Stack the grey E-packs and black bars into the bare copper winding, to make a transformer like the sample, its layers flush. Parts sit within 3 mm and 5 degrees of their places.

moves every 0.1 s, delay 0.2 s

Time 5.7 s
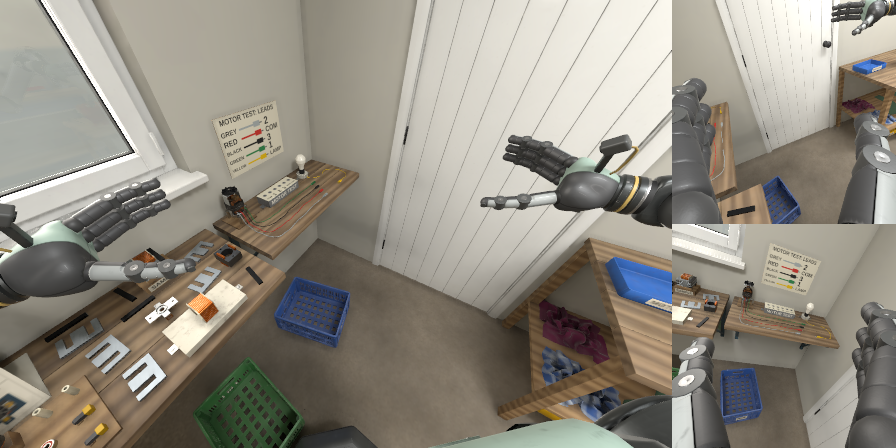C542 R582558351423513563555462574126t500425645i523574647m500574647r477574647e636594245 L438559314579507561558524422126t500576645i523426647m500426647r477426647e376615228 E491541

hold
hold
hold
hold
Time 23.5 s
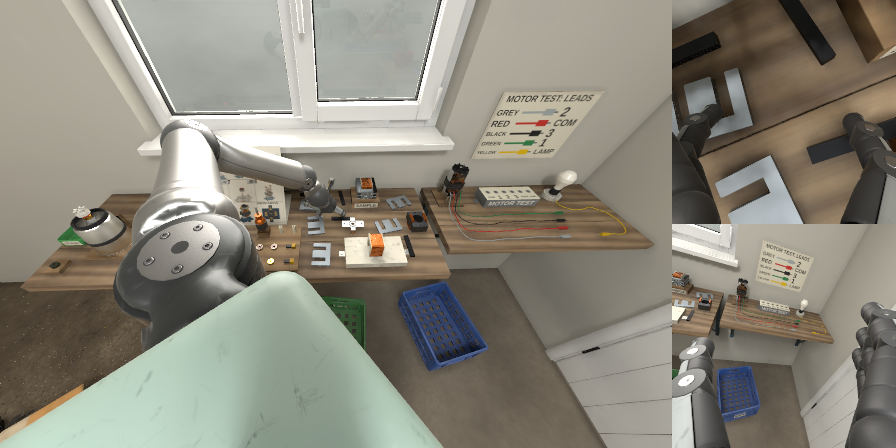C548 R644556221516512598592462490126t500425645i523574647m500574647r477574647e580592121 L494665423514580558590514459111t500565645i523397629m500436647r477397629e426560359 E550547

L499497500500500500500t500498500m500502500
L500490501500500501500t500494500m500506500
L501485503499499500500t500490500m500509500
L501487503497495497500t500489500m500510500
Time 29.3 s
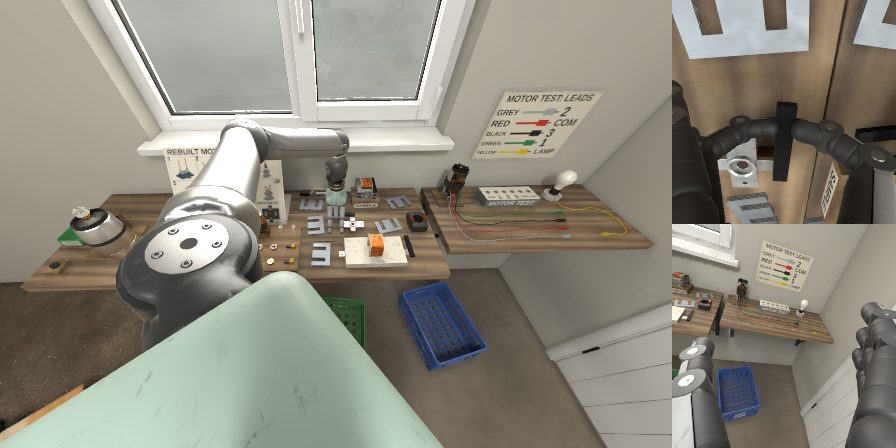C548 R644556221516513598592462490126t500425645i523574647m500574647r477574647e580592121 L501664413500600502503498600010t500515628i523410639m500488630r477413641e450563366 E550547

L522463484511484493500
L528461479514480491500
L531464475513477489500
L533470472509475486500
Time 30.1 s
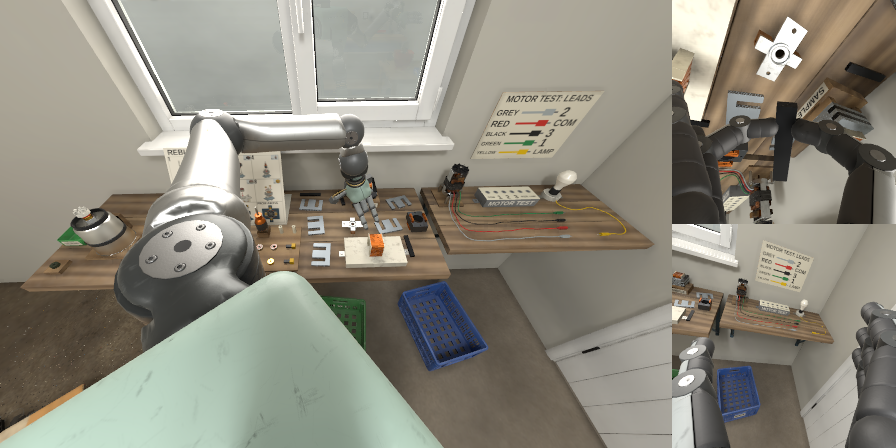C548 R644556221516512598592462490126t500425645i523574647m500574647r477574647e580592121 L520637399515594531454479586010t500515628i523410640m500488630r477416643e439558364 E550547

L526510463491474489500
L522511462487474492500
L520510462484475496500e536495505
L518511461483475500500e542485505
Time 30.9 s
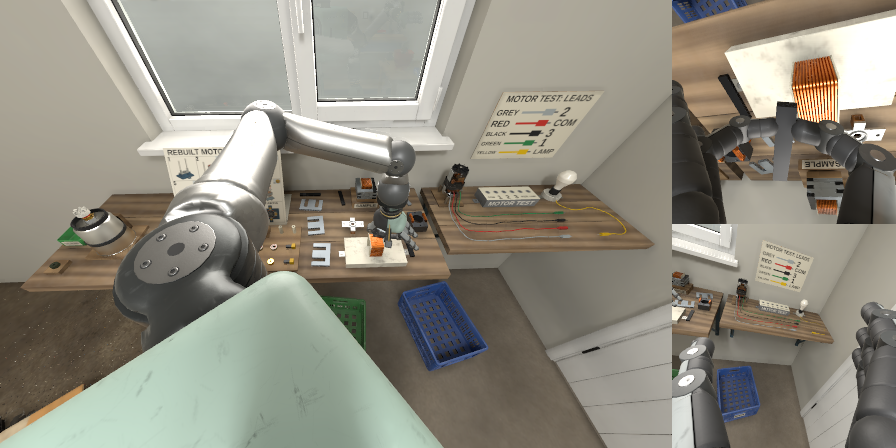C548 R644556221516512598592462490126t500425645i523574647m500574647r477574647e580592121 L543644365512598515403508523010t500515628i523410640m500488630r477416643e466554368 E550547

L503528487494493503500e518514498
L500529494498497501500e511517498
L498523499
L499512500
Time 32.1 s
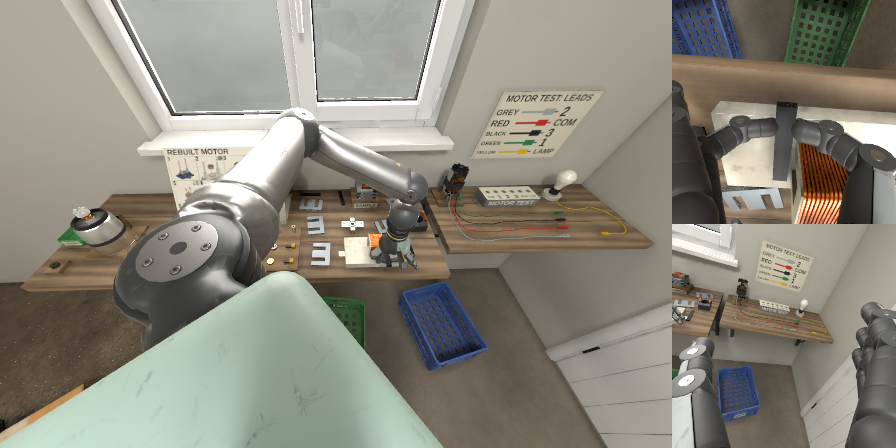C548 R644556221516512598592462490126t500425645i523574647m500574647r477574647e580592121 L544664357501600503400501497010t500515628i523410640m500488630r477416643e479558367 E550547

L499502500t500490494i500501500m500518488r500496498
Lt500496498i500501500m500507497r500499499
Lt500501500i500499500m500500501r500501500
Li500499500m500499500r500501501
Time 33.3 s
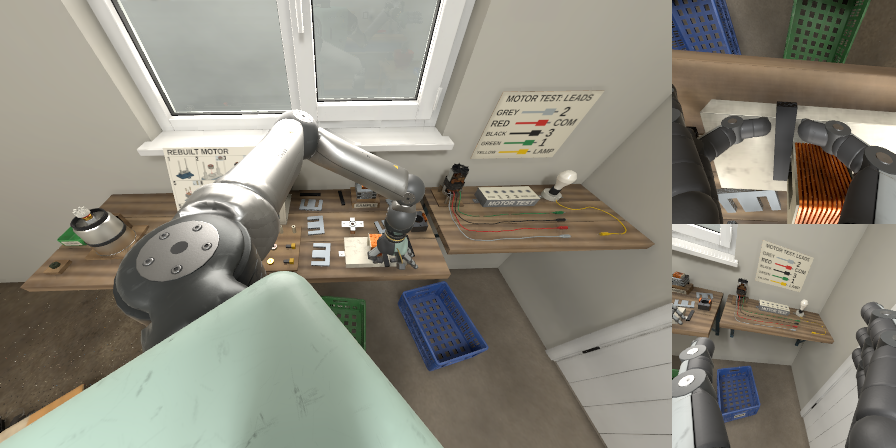C548 R644556221516512598592462490126t500425645i523574647m500574647r477574647e580592121 L543665358501600504400501498023t500521628i523406637m500481630r477408637e479559367 E550547

L502491488496500500500m500500501
L508493484m500502500r500497497
L513499481r500498498
L511505485m500502500
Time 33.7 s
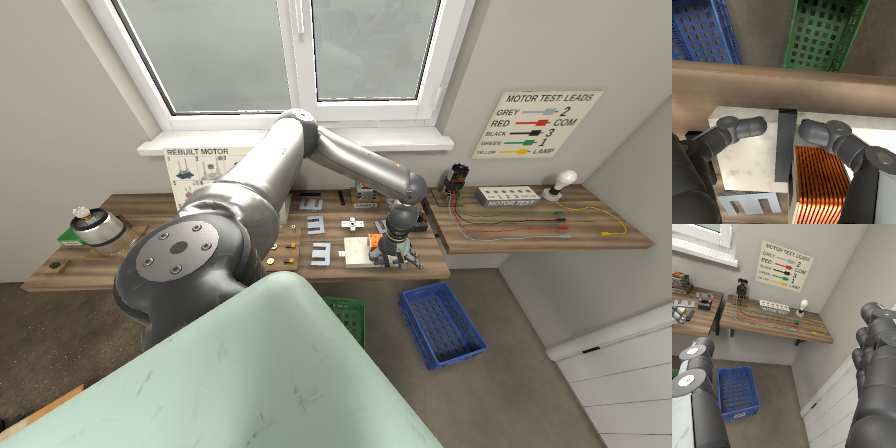C548 R644556221516512598592462490126t500425645i523574647m500574647r477574647e580592121 L544663354501600500400501497025t500521628i523399630m500478631r477399631e479559367 E550547

L507507493r500496496
L502505503
L499501511
L498499514e501497500
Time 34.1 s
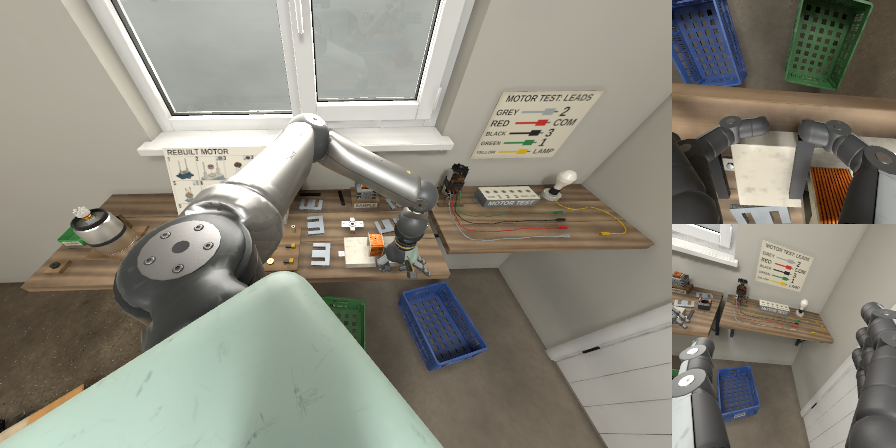C548 R644556221516512598592462490126t500425645i523574647m500574647r477574647e579592121 L548665349500600500400500497023t500521629i523398629m500481631r477400631e484560366 E550547

L498499514e501496500
L498500512
L498500510
L499499506t500499501
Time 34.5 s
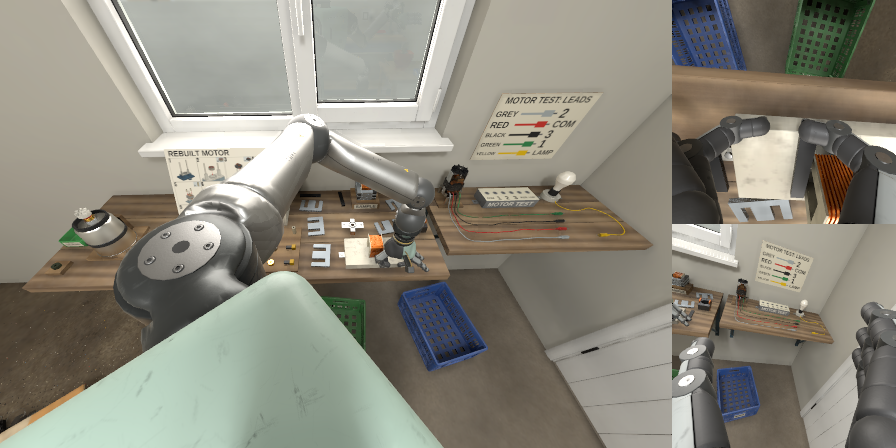C548 R644557221516512598592462490126t500425645i523574647m500574647r477574647e579593121 L549666354500600500400500497023t500521629i523398629m500481631r477400631e484561366 E550547

L499499506
Lt500499500
hold
Lm500500499
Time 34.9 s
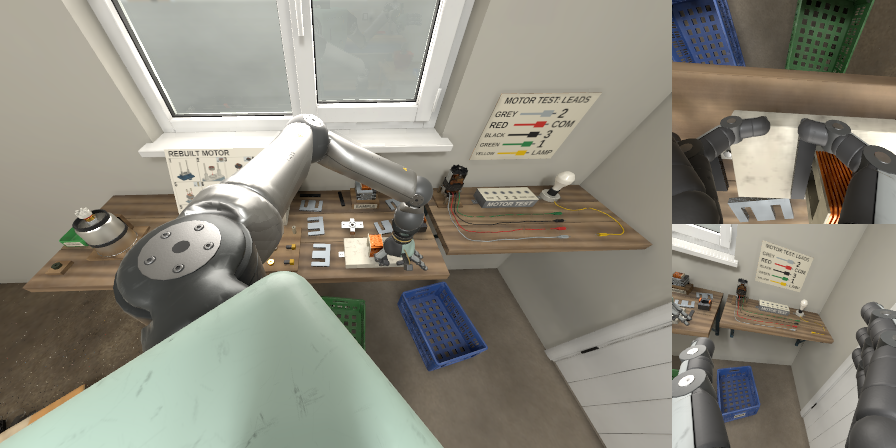C548 R644557221516512598592462490126t500425645i523574647m500574647r477574647e579593122 L548667356500600500400500498022t500521629i523398629m500481631r477400631e484561367 E550547

L499500503
L499500501
L499500503
L499500507500499500500t500501501
L499500508m500501500
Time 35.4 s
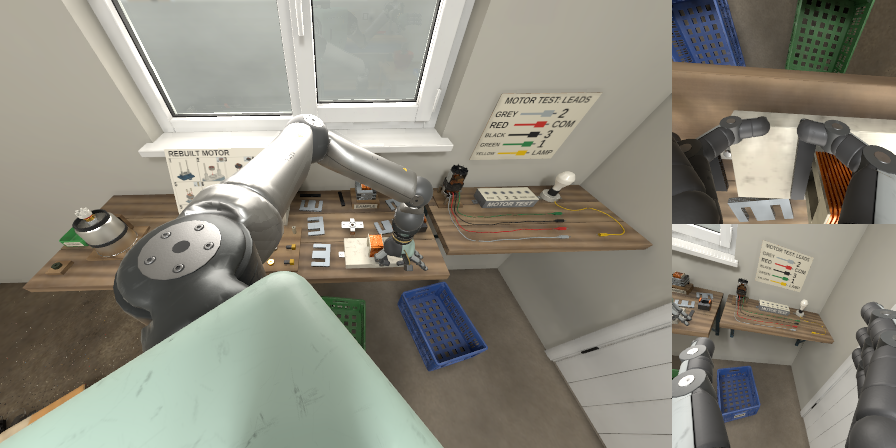C548 R644557222516512598592462490126t500425645i523574647m500574647r477574647e579593122 L548667356500600500400500498022t500520628i523398629m500481631r477400631e484561367 E550547

hold
L499500508
hold
L499500508
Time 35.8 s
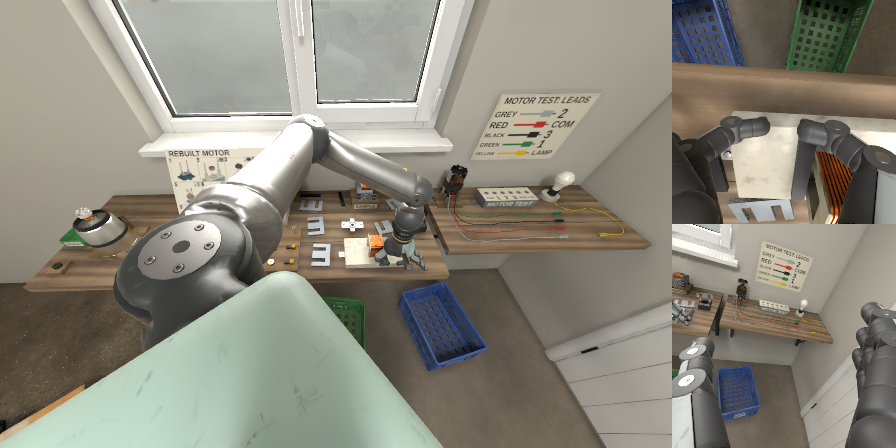C548 R644557222516512598592462490126t500425645i523574647m500574647r477574647e579593122 L548667357500600500400500499022t500520628i523398629m500481630r477400631e484561367 E550547

Lt500501502
hold
L499501504
L499501502
L499501505t500502502
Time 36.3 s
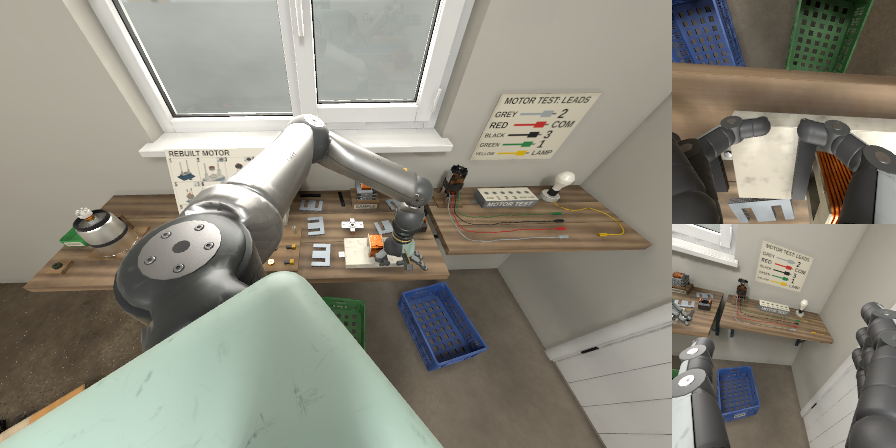C548 R644557222516512598592462490126t500425645i523574647m500574647r477574647e579593122 L548667356500600500400500499021t500520629i523398629m500481631r477400631e484561367 E550547

L498501509
L498501510
L498502511
hold
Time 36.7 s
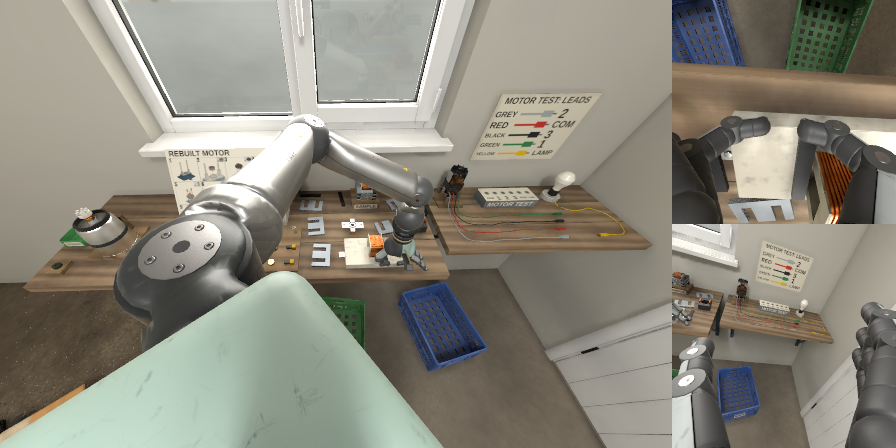C548 R644557222516512598592462490126t500425645i523574647m500574647r477574647e579593122 L549667356500600499400500499021t500520629i523398629m500481631r477400631e484561367 E550547

hold
L499500505
L499499500
L499498499
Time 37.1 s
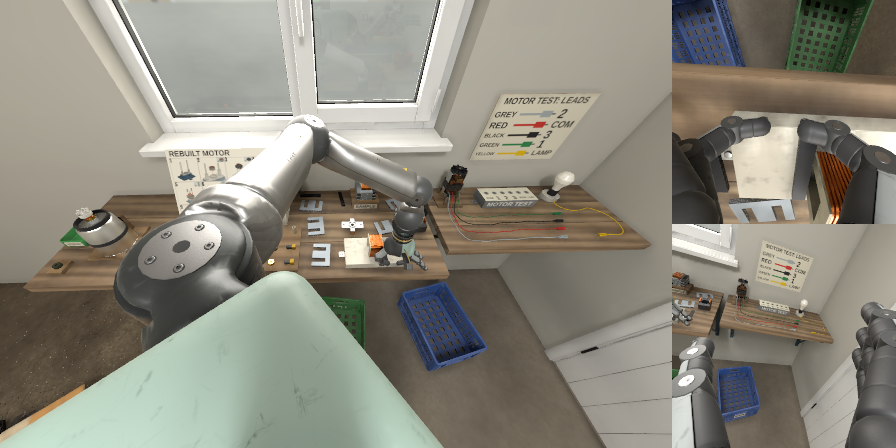C548 R644557222516512598592462490126t500425645i523574647m500574647r477574647e579593123 L549667357500600499400500499021t500520629i523398629m500481631r477400631e484561367 E550547

L498497500t500502502m500499500
L498497502t500502502
L499498502
L499499503t500500499
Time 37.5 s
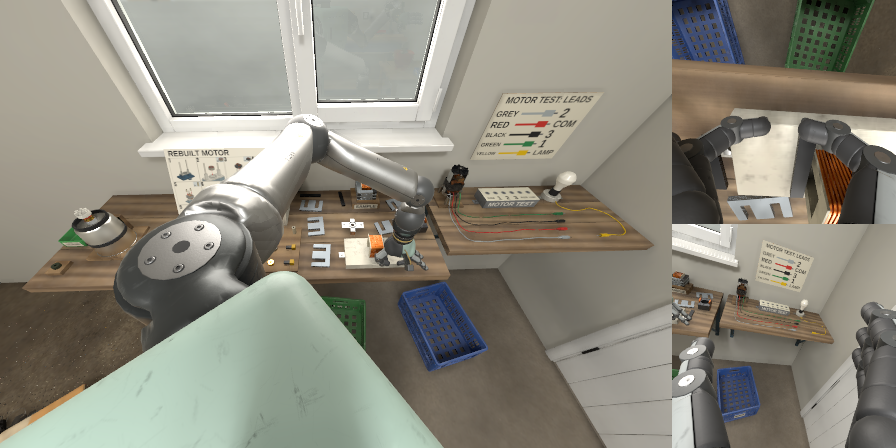C548 R644557221516513598592462490126t500425645i523574647m500574647r477574647e579593121 L548666355500600500400500498022t500521630i523398629m500481631r477400631e484561366 E550547

L499499503t500499498
hold
Lt500499499
hold
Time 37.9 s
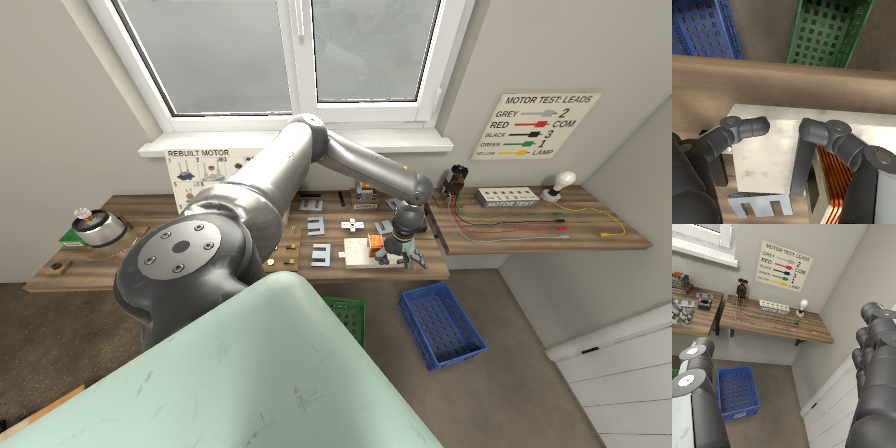C548 R644557221516512598592462490126t500425645i523574647m500574647r477574647e579593121 L548666357500600500400500497023t500521629i523398629m500481631r477400631e483561366 E550547

hold
hold
L498500500
hold
L498500500
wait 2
L500490496t500502500m500498500
L501479493t500505500m500495500
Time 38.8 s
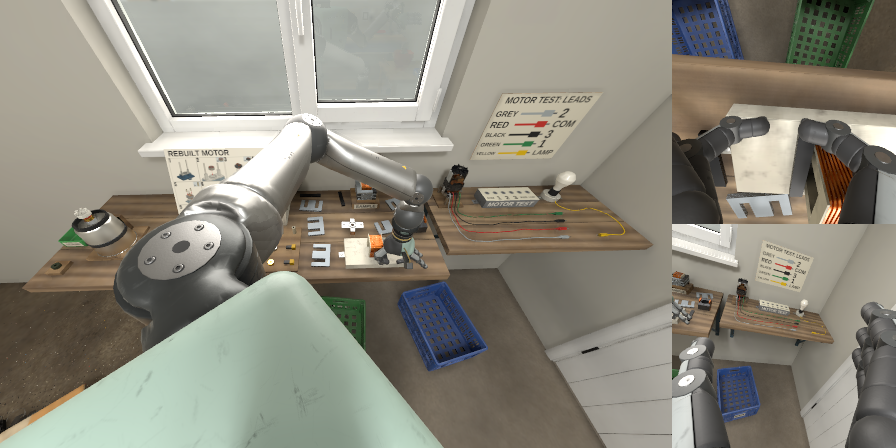C548 R644557221516512598592462490126t500425645i523574647m500574647r477574647e579593121 L548666357500600500400500497023t500521629i523398629m500481631r477400631e483561366 E550547

L501471494t500508500m500493500
L499469499t500506500e497483501
L497470507503500497500
L494472515507500494500
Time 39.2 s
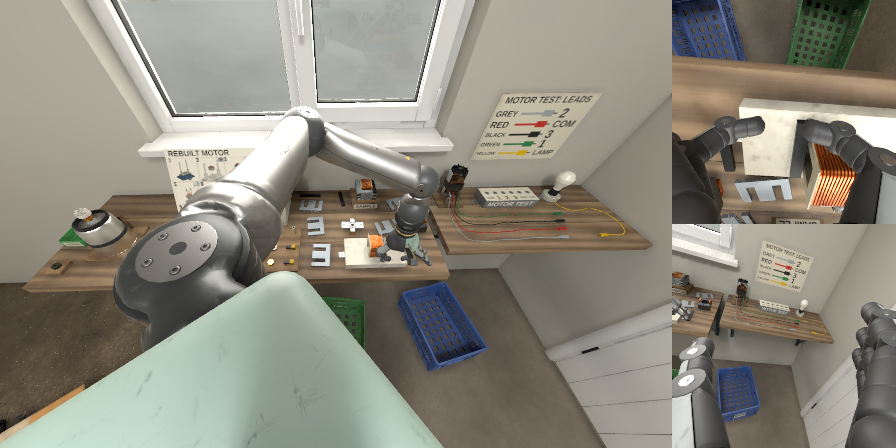C548 R644557221516512598592462490126t500425645i523574647m500574647r477574647e579593121 L549657355501600500400501497033t500526629i523398629m500475631r477400631e482558367 E550547

L489478528514501489500
L486483540520501484500
L481489546522501484500
L479495548521501487500e449507496
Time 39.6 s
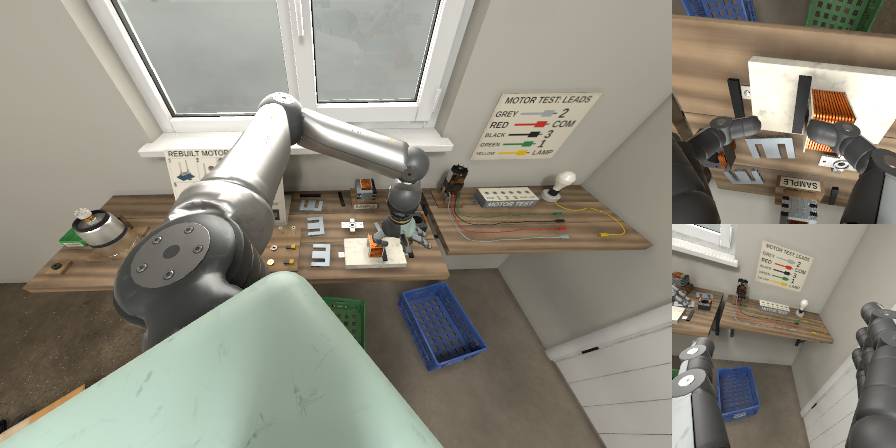C548 R644557221516512598592462490126t500425645i523574647m500574647r477574647e578593121 L546646364513598516401514499037t500528629i523398629m500473631r477400631e472552368 E550547

L475502550519501492500e455508494
L471506551517500496500e460509493
L468508549513500500500e466508493
L465509547509500503500e473505491
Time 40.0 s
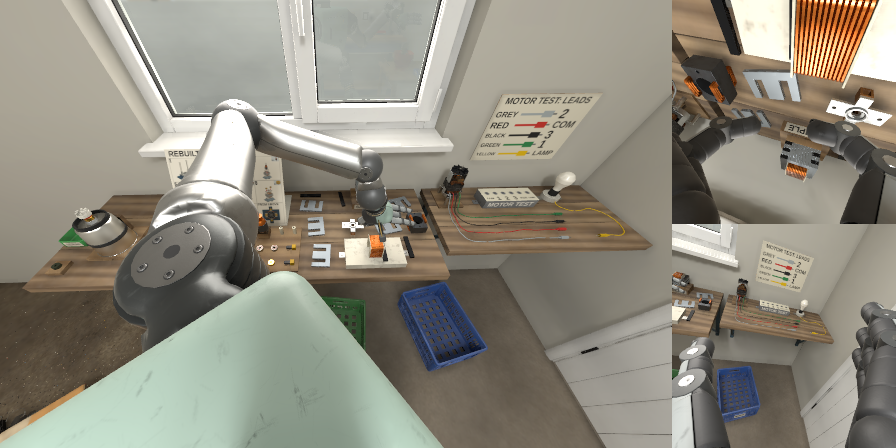C548 R644557221516512598592462490126t500425645i523574647m500574647r477574647e579593121 L537645386529586543404529507037t500528629i523398629m500473631r477400631e450554367 E550547

L463509544506499505500
L459509542504499507500
L457509538501500508500
L454509535498500508500
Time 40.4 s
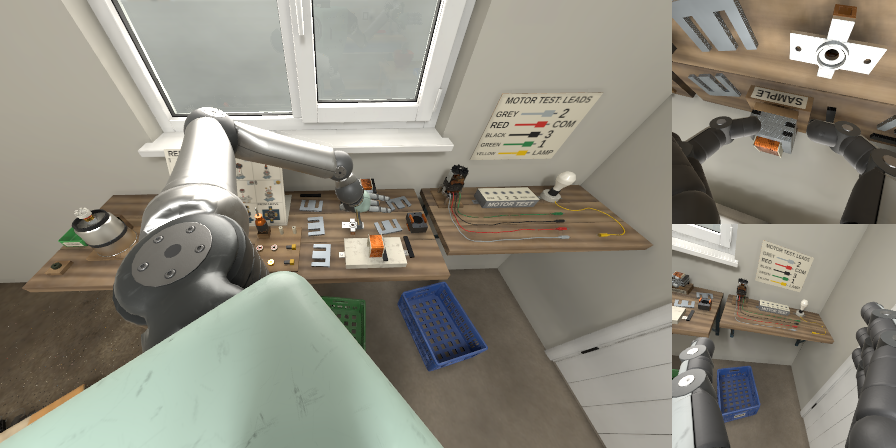C548 R644557221516512598592462490126t500425645i523574647m500574647r477574647e579593121 L522649407524581553403522510037t500528629i523398629m500473631r477400631e437557363 E550547

L451510533493499509500
L450511530487500509500
L451512526482501509500e510497505
L452515522478501508500e522497509
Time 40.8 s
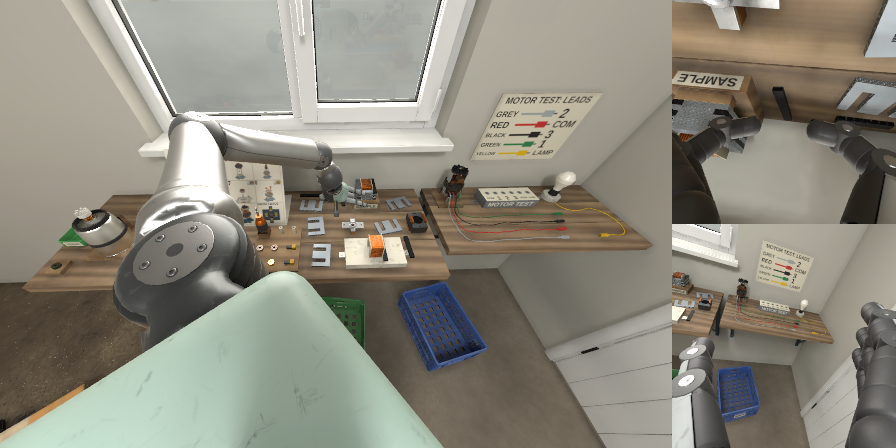C548 R644557221516512598592462490126t500425645i523574647m500574647r477574647e579593121 L504653421514586550401511509037t500528629i523398629m500473631r477400631e430558361 E550547

L460514517478500506500e532500512
L465514512479500505500e541505513
L471513510482500504500e548509511
L479513508487500502500
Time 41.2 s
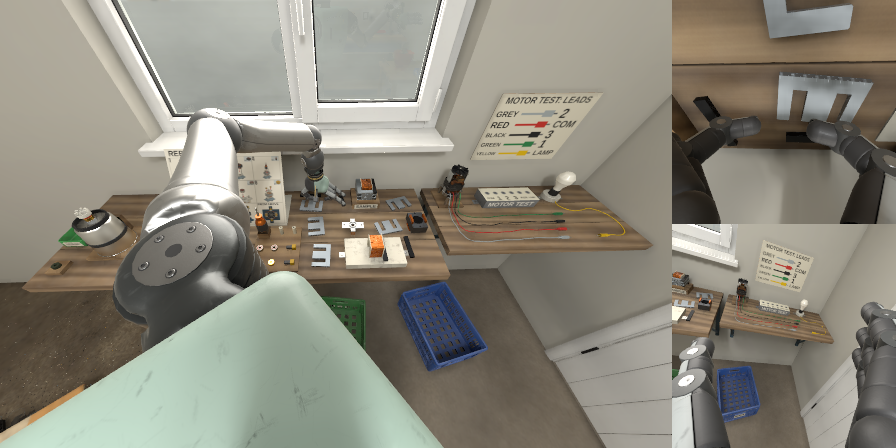C548 R644557221516512598592462490126t500425645i523574647m500574647r477574647e579593121 L482660431503598518400502509037t500528629i523398629m500473631r477400631e438557363 E550547

L487512505492500501500
L493507501
hold
hold
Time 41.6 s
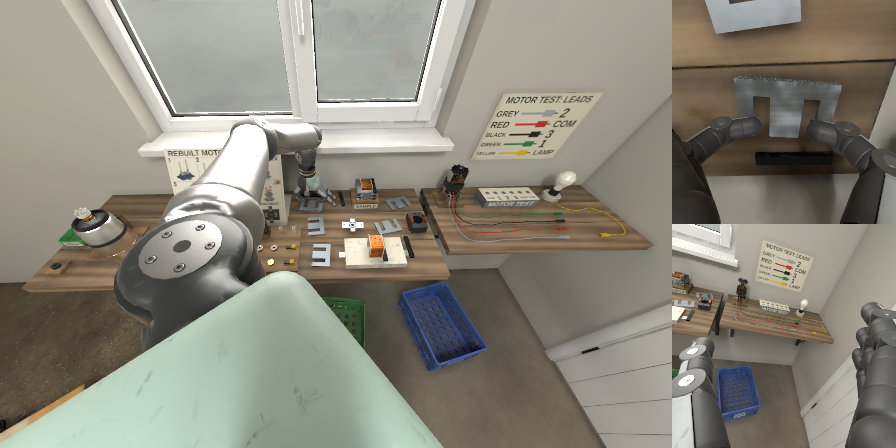C548 R644557221516513598592462490126t500425645i523574647m500574647r477574647e579593121 L474666434501600500400501509037t500528629i523398629m500473631r477400631e456562367 E550547

hold
hold
hold
L501499499
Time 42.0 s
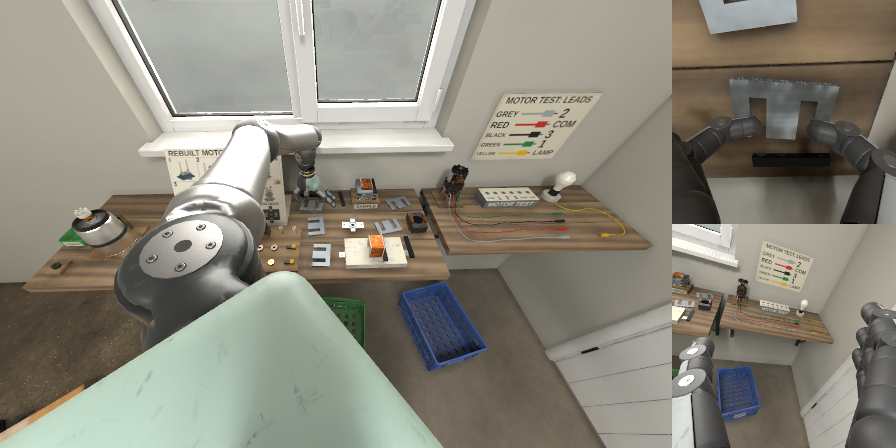C548 R644557221516512598592462490126t500425645i523574647m500574647r477574647e579593121 L474666434501600500400501509037t500528629i523398629m500473631r477400631e457563367 E550547

hold
hold
L500501498500500502500
L500504497500499504500
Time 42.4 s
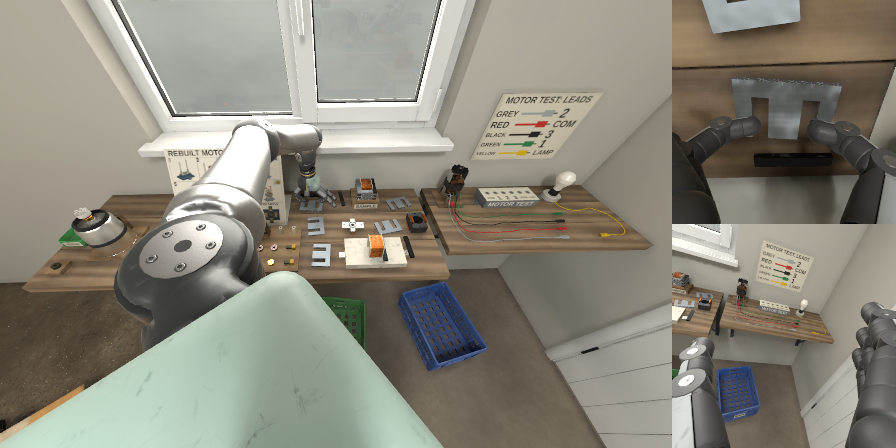C548 R644557221516512598592462490126t500425645i523574647m500574647r477574647e579593121 L474666434500600500400500509037t500528629i523398629m500473631r477400631e457563367 E550547

L500508497
L500509498
L499506499
hold
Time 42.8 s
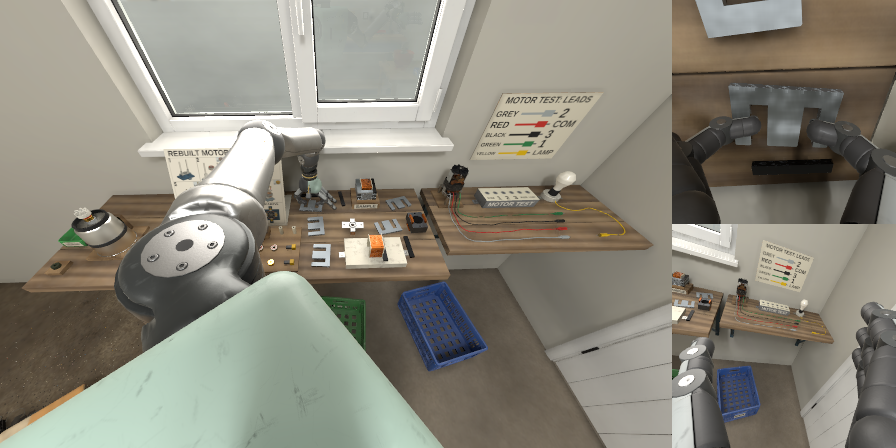C548 R644557221516512598592462490126t500425645i523574647m500574647r477574647e579593121 L474669433497600500400497508037t500528629i523398629m500473631r477400631e459564367 E550547

hold
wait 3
L499500499
L499501499
L500501499t500497500m500501500r500498498
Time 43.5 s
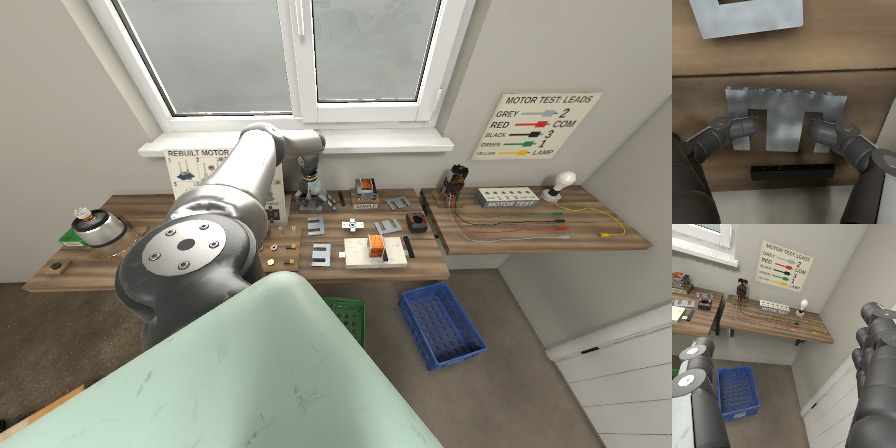C548 R644557221516512598592462490126t500425645i523574647m500574647r477574647e579593121 L474670434497600500400497508037t500528629i523398629m500473631r477400631e459566367 E550547

L500501499t500495499i500501501m500504499
L499502499t500492498i500504503m500509497r500501500
L499502499t500489496i500505505m500516493r500502502
L500502499t500486494i500506505m500520490r500504503
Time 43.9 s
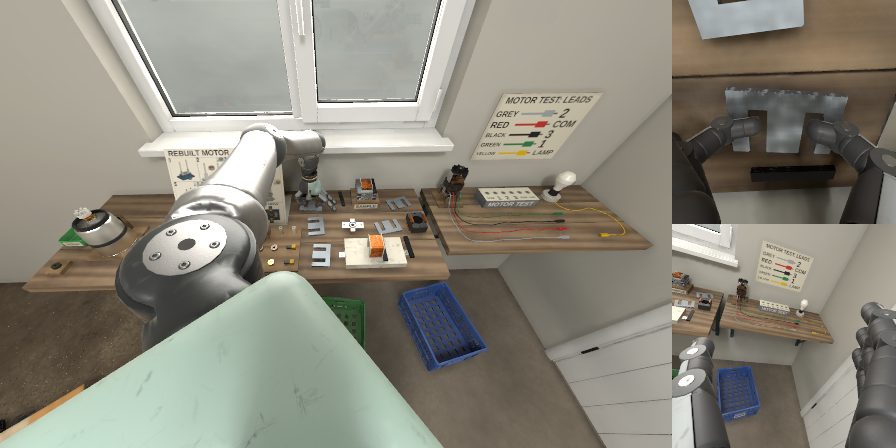C548 R644557221516512598592462490126t500425645i523574647m500574647r477574647e579593121 L474671434497600500400497508034t500526629i523398629m500475630r477400632e460566367 E550547

L500502499i500506505r500506505
L499502499t500486494i500507506m500520490r500507506
L498503499i500507505
Lt500485493m500521488r500507505
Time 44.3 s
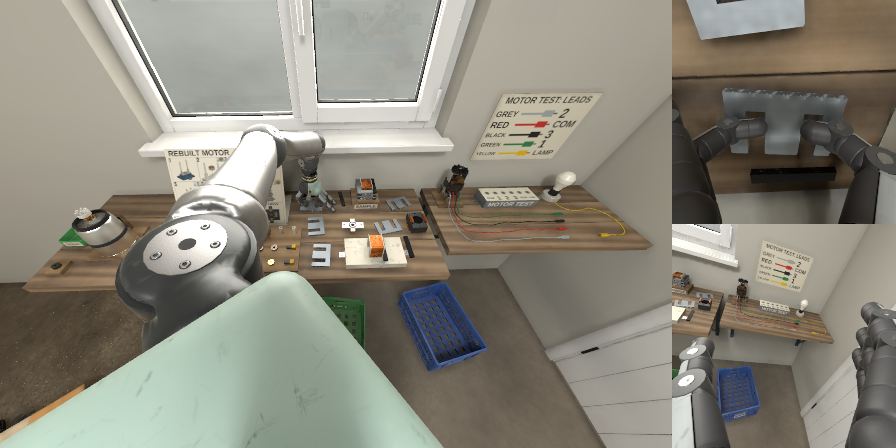C548 R644557221516512598592462490126t500425645i523574647m500574647r477574647e579593121 L474671434497600500400497508026t500523628i523404634m500479629r477403634e460566367 E550547

Lm500522488
L497504499i500507505
hold
hold
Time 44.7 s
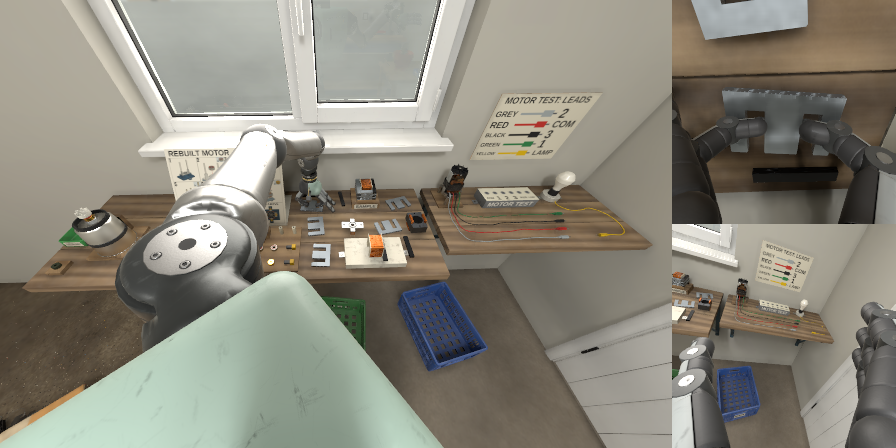C548 R644557221516512598592462490126t500425645i523574647m500574647r477574647e579593122 L475671434499600500400499508026t500522628i523406636m500478630r477406637e459566368 E550547

L498493499t500486493i500505503
L498486498500501503500
L503482495503504502500
L510480489507508500500t500485491i500505503
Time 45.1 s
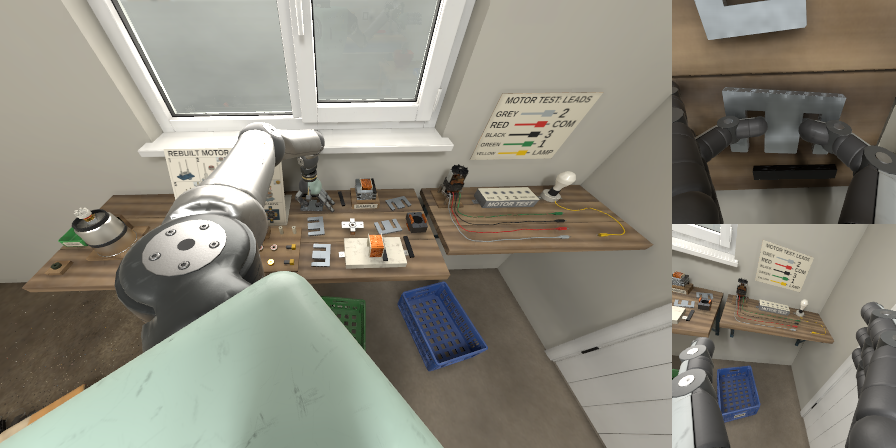C548 R644557221516512598592462490126t500425645i523574647m500574647r477574647e579593121 L475670434498600500400498508025t500522629i523409639m500479630r477409639e459566367 E550547

L517477483511512500500
L523476479514515499500e454492489
L528475476515519499500e458500486
L530474471515523500500e466498488
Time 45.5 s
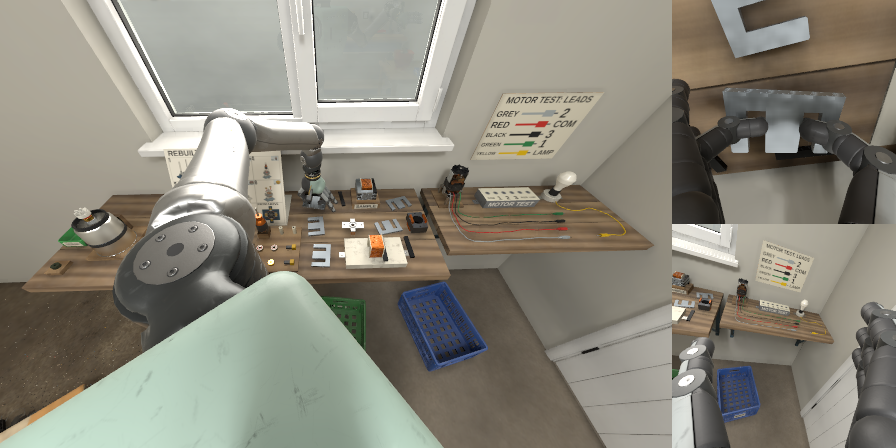C548 R644557221516512598592462490126t500425645i523574647m500574647r477574647e579593121 L480661428498599513403495522025t500522630i523415642m500479630r477413641e445558365 E550547

L533475465514525501500
L533477461512526503500
L530479457509528505500
L529481455505529506500
